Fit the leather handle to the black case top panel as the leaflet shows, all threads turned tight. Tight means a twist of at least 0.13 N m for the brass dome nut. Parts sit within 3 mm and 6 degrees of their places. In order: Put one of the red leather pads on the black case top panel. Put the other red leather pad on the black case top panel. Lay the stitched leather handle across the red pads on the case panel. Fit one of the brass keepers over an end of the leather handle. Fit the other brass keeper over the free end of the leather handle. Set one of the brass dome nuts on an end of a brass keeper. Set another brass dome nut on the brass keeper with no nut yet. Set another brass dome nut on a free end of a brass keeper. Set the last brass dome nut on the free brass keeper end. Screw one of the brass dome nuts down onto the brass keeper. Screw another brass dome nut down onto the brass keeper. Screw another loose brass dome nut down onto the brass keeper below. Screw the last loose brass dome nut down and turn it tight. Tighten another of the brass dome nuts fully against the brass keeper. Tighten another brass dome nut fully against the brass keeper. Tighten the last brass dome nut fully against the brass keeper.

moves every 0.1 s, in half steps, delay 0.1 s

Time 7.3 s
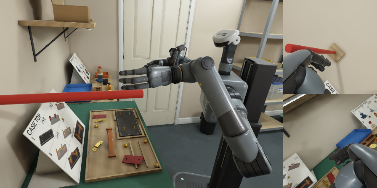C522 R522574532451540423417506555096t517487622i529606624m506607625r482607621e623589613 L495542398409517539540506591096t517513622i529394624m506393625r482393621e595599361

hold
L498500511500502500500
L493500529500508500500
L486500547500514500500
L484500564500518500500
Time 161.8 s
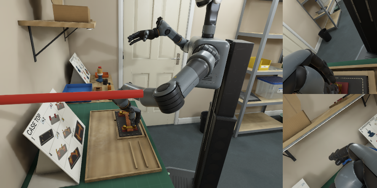C522 R495528545451540423417506556096t517487622i529606623m506607625r482607621e597543626 L497640475500600500435500424006t520463623i525441625m506440625r487460563e528561393

L499510499500526500500i500505500m500505500
L497508500500546500500i500502500m500506500
L497508500500568500500t499497499i500504498m500503498
L494510500500586500500t499495498i500504498r500500498
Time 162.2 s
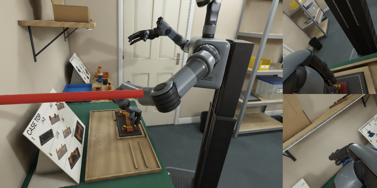C522 R496528545450540423417506556096t517487622i529606623m506607625r482607621e597543626 L497640475500600500414500449004t519463623i524444625m506444626r487460567e523563399

L494508500499594499500m500503497r500500497
L496508502499598499500
L497508503500598500500m500505498r500500497
L497506503500598500500e467496554
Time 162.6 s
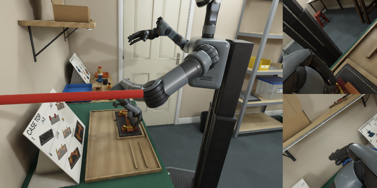C522 R495528545450540423417506556096t517487622i529606623m506607625r482607621e597543626 L497640475500600500402500518003t519462622i524443625m506442625r487460564e515565411

L497506503499598499500e459470550
L497506503499598499500e455450548
L497506503500598497500e461446545
L499506501500596497500e472456536
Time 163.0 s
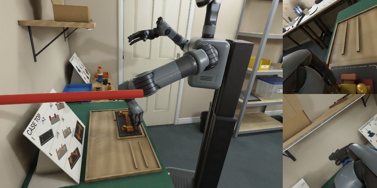C522 R495528545450540423417506556096t517487622i529606623m506607625r482607621e597543626 L497640475500600500439500579003t519462622i524443625m506442625r487460562e506556421

L499506501500582500500e478460529
L500506500500564500500e482462522
L500506500499538499500
hold
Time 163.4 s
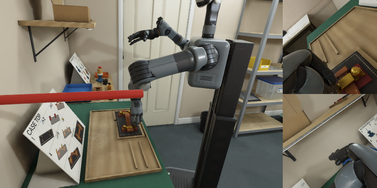C522 R495528545450540423417506556096t517487622i529606623m506607625r482607621e597544626 L497640475500600500482500598003t519462622i524443625m506442625r487460562e502548426

L499506499500504500500
hold
hold
L499500501500498500500t499498500i500503499
